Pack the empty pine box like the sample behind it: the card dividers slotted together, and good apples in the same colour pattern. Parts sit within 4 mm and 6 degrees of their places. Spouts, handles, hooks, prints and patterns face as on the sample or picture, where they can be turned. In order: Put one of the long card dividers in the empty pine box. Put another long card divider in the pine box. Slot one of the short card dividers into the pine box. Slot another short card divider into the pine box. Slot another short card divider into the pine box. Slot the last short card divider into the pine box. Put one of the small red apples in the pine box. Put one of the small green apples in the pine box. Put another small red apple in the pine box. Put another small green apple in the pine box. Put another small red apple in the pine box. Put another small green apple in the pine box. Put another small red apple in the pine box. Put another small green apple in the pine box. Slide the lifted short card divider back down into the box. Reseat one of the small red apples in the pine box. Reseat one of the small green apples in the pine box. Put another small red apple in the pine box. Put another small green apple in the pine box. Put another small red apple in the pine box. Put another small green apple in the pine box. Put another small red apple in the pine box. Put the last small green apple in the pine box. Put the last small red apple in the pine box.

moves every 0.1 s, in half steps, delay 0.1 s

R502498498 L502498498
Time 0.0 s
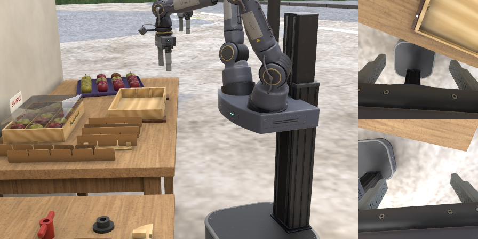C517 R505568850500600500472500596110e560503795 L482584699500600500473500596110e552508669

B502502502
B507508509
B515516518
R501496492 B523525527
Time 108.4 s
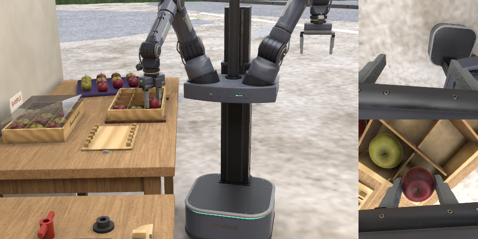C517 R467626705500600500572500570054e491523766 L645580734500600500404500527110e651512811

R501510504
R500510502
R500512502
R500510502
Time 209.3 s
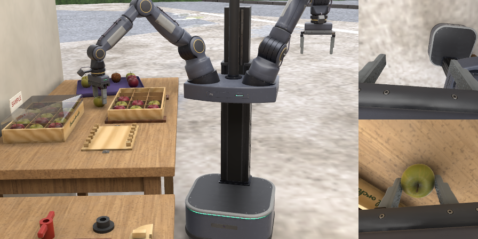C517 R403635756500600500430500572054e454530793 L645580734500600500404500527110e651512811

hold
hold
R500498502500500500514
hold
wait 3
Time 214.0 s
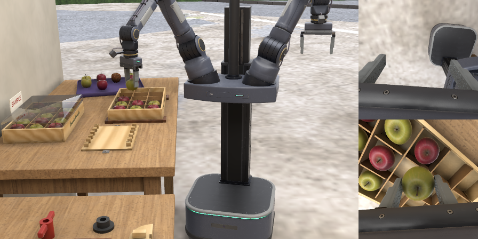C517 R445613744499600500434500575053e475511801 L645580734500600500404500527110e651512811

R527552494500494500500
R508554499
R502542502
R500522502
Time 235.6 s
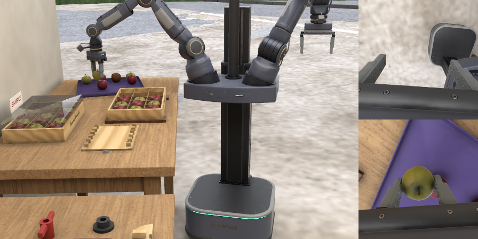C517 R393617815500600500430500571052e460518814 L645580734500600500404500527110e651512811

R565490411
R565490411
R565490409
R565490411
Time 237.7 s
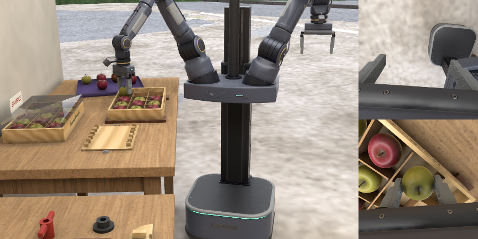C517 R432625761500600500430500571052e472513801 L645580734500600500404500527110e651512811

R500510500
R502510502
R502510502500502502500
R502510502
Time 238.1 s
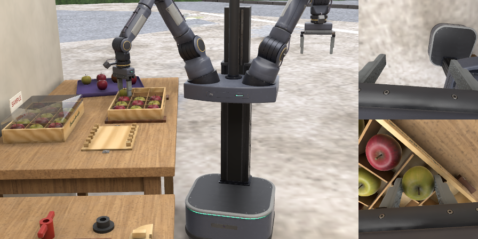C517 R432628760500600500430500571052e471514800 L645580734500600500404500527110e651512811

R500512500
R500512502
R500510502
R502510502
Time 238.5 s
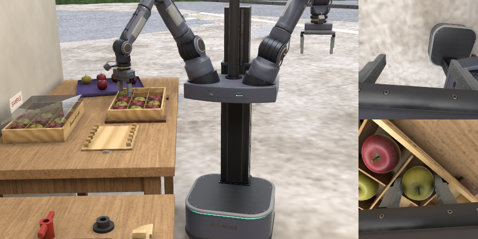C517 R432630760500600500431500572052e470514798 L645580734500600500404500527110e651512811

R500510500
R500510500
R500508502500500500510
R502504502500500500503
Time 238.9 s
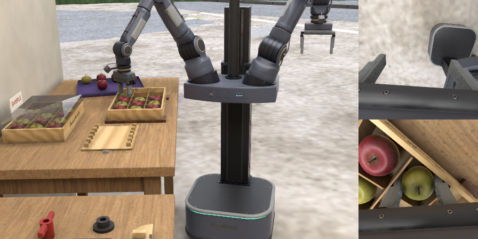C517 R432633760500600500431500572052e469515797 L645580734500600500404500527110e651512811

hold
hold
R500500502
hold
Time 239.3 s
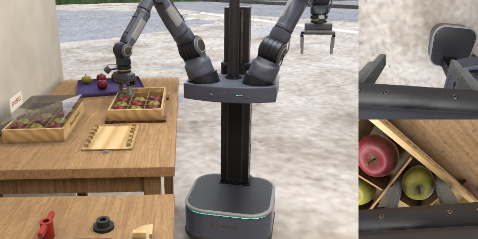C517 R432633760500600500431500572055e469516797 L645580734500600500404500527110e651512811

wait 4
R502496502
R502478502
R502456502
R500434500
R499428504
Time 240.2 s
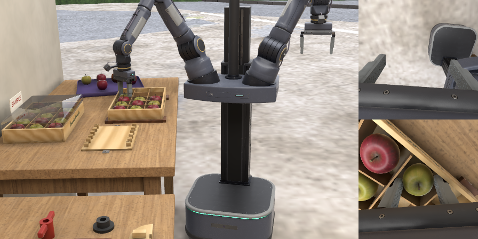C517 R432629761500600500431500572055e471514799 L645580734500600500404500527110e651512811

R493436519
R482452538500502500513
R467470566500508500500
R456482586500514500500
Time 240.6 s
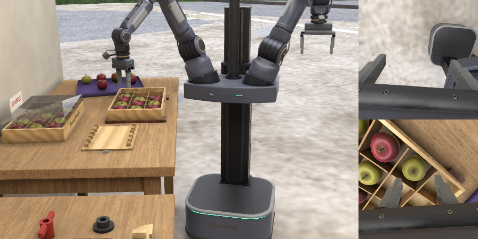C517 R431617764500600500431500572055e475510807 L645580734500600500404500527110e651512811

R449492601500518498500
R447496601500518500500
R447498601500520500500
R449498599500520500500
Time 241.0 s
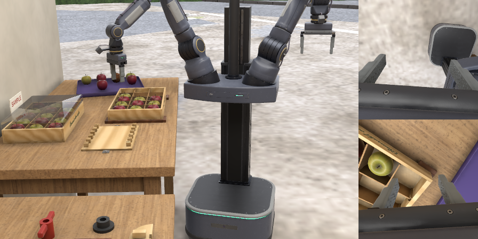C517 R421614783500600500439500580068e475509814 L645580734500600500404500527110e651512811

R449500599500518500500
R449500601502518500500
R449500599502518500500
R450500597500518500500
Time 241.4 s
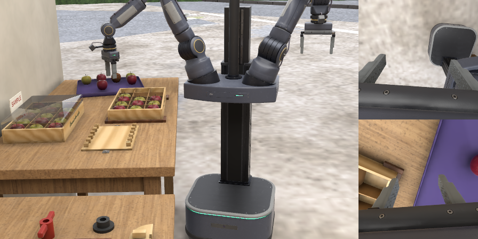C517 R410614803500600500451500587068e472510815 L645580734500600500404500527110e651512811

R449500599500520500500
R452502596500518500500
R456510586500514502500
R461516575502510502500
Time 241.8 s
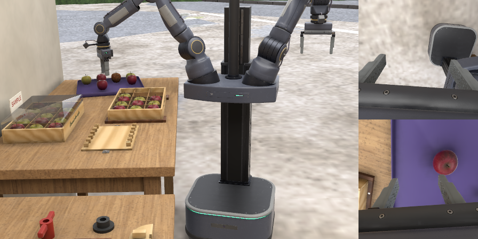C517 R400615823501600500463501593068e465514816 L645580734500600500404500527110e651512811

R473524554502506500500
R485526530
R496518513
hold
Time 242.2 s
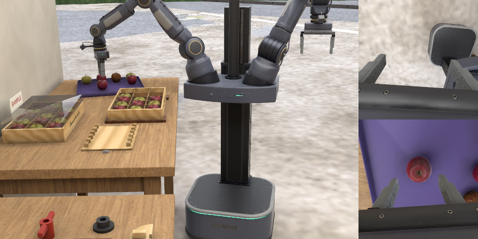C517 R394618834501600500467500594068e458520816 L645580734500600500404500527110e651512811

hold
hold
R499514496
R499532494
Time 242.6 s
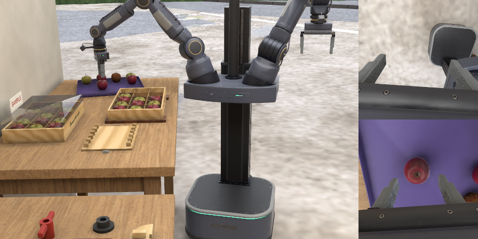C517 R393620835500600500467500594068e457520816 L645580734500600500404500527110e651512811

R501550496
R502556498
R500548500
R502534502
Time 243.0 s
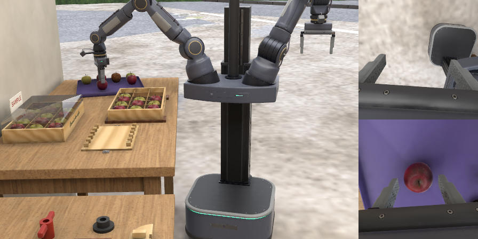C517 R393627834500600500467500594068e454524815 L645580734500600500404500527110e651512811

R502516502
R502504500
hold
R500498500500500502480
hold
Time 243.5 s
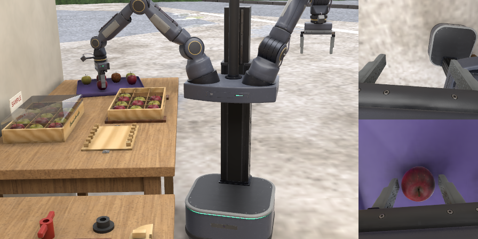C517 R393634834500600500467500594068e451526815 L645580734500600500404500527110e651512811

hold
hold
hold
hold
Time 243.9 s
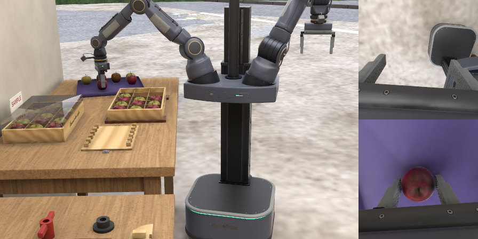C517 R393633834500600500467500594054e452526815 L645580734500600500404500527110e651512811

hold
R502498500500500500494
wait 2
R502476500
R505452497
R518436477
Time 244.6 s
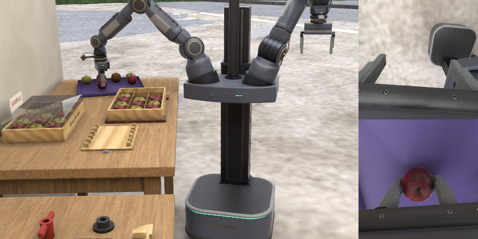C517 R393632834500600500467500594053e452525815 L645580734500600500404500527110e651512811

R538438454500496500500
R556452430498490500500
R566468418500486498500
R571480410500484498500
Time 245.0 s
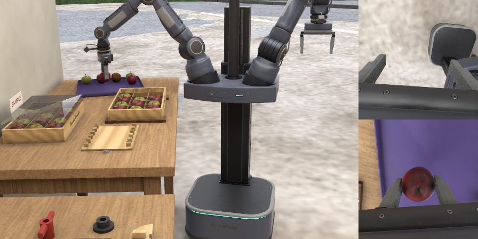C517 R401620824499600500463500593053e463516815 L645580734500600500404500527110e651512811

R572484406500482500500
R571488410498482500500
R572488408498482500500
R572488408500482498500
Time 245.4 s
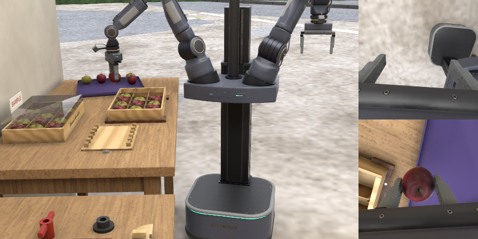C517 R416617805499600500452500588053e474509817 L645580734500600500404500527110e651512811

R572488408500482498500
R572488408500482500500
R572488408500484500500
R572488408500484500500
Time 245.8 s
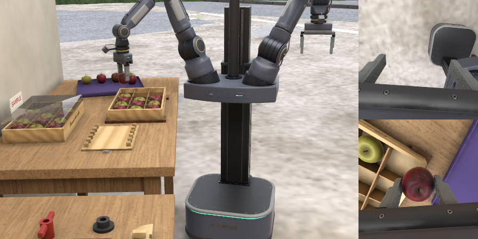C517 R428615788500600500442500582053e480506820 L645580734500600500404500527110e651512811

R572490408498482498500
R567498414498484500500
R562508421498486500500
R548528439
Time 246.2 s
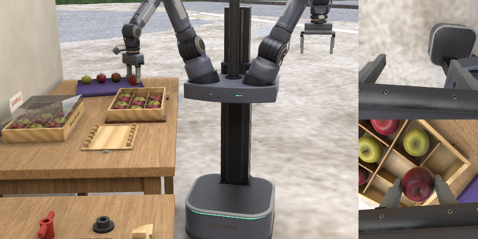C517 R443614770499600500433500574053e480506818 L645580734500600500404500527110e651512811

R533546459
R515552480
R505542495500500500500
R500524502
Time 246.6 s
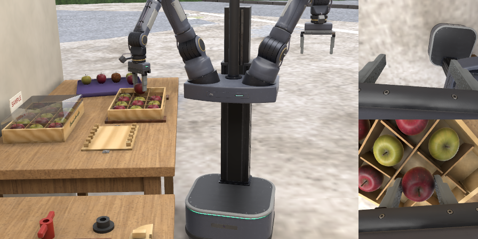C517 R450622760500600500431500572053e478508808 L645580734500600500404500527110e651512811

hold
R500498502
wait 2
R500504502
R502508502
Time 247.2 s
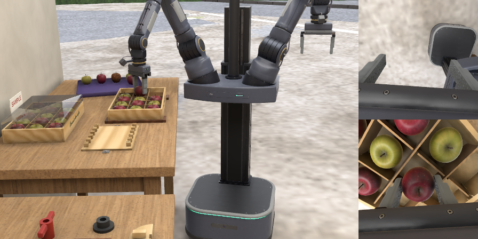C517 R450625760500600500431500572053e477509806 L645580734500600500404500527110e651512811

R502512502
R502510502
R502510502
R502510502
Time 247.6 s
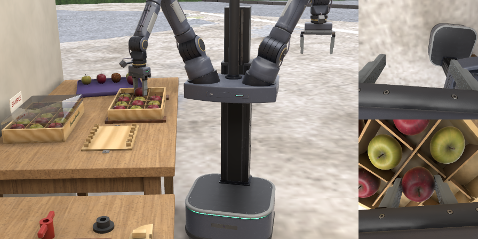C517 R450627760500600500431500572053e476509805 L645580734500600500404500527110e651512811

R500512500
R500512500
R500510502
R502510502
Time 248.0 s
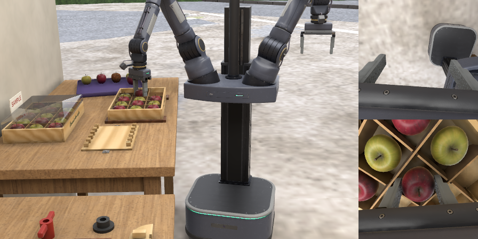C517 R450629760500600500431500572053e475510803 L645580734500600500404500527110e651512811

R500510502
R500512502
R500510502500500500510
R502506502500500500503
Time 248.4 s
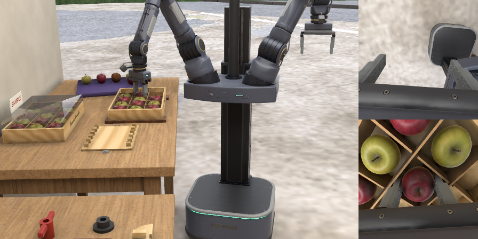C517 R450632760500600500431500572053e474511801 L645580734500600500404500527110e651512811

hold
hold
hold
R500500500
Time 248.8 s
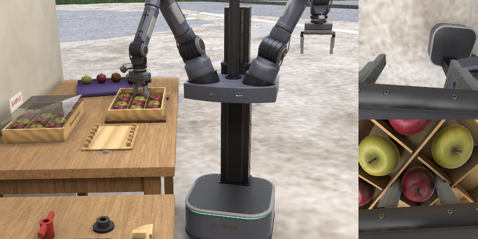C517 R450633760500600500431500572056e474511800 L645580734500600500404500527110e651512811

hold
hold
hold
R502476502
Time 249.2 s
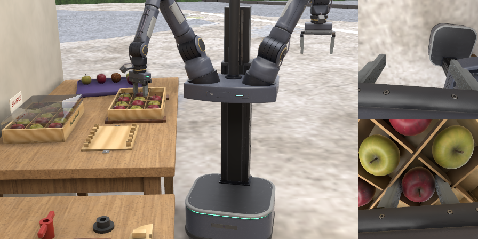C517 R450633760500600500431500572056e474512800 L645580734500600500404500527110e651512811

R502454502
R500432502
R499428504
R497436520
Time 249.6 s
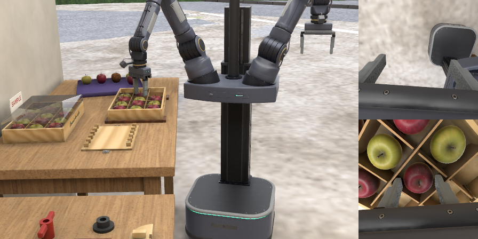C517 R450625760500600500431500572056e477509806 L645580734500600500404500527110e651512811

R493454543500504500512
R486470573500514500500
R484482589500526500500
R483492594500534498500
